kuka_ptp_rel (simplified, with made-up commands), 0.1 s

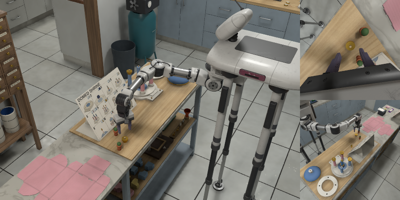R joints -16 99 -96 78 -80 86 -57, 584 492 109, 0 -1 -100, 50 87 -1, 56. Torso joints 666. Base. Camera -306 1683 1477, 41 -68 -61, -86 -52 0

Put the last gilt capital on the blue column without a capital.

PTP_REL {A1 -0.21, A2 -0.19, A3 -0.15, A4 -0.21, A5 -0.15, A6 -0.12, A7 -0.01}
GRIP(56.6)
